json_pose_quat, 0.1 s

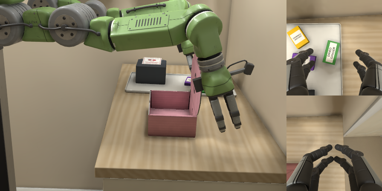R 674 -283 106, 34 2 -94, 4 -100 0, 5, tips 18 -12 147, 18 10 147, -18 6 147, -18 -9 147. L 643 237 79, 37 -2 -93, -4 -100 0, 110, tips 18 63 147, 18 -63 147, -18 -63 147, -18 63 147. Base. Camera 519 -1158 481, -6 94 -34, 100 7 3
{"right": {"position": [0.674, -0.283, 0.106], "rotation": [0.005, -0.985, -0.021, -0.172], "gripper": 0.005, "thumb": [0.018, -0.012, 0.147], "index": [0.018, 0.010, 0.147], "middle": [-0.018, 0.006, 0.147], "ring": [-0.018, -0.009, 0.147]}, "left": {"position": [0.643, 0.237, 0.079], "rotation": [0.006, 0.982, -0.020, 0.190], "gripper": 0.110, "thumb": [0.018, 0.063, 0.147], "index": [0.018, -0.063, 0.147], "middle": [-0.018, -0.063, 0.147], "ring": [-0.018, 0.063, 0.147]}, "base": [0.000, 0.000, 0.000]}

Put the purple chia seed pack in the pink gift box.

{"right": {"gripper": 0.000, "thumb": [0.018, -0.007, 0.146], "index": [0.018, 0.004, 0.146], "middle": [-0.018, 0.005, 0.147], "ring": [-0.018, -0.004, 0.146]}, "left": {"position": [0.643, 0.240, 0.078], "index": [0.018, -0.062, 0.147]}}
